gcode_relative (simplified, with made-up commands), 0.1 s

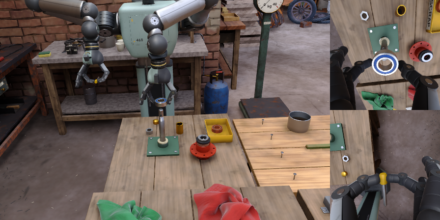R 437 -246 1040, 28 0 -96, -1 -100 -1, 8, tips 0 -17 129, 23 78 145, 0 9 130, -23 78 145. L 584 49 1010, -1 0 -100, 23 97 0, 46, tips 0 33 145, 23 -77 145, 0 -31 146, -23 -78 145. Base. Camera 1661 84 1544, -88 -2 -47, 1 100 -5

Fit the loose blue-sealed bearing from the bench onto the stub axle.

T1 G91 G1 X0.0 Y0.0 Z0.0 A0.0 B0.0 C0.0 S0.0
T2 G91 G1 X2.1 Y-1.2 Z-5.8 A0.0 B0.0 C0.0 S31.2
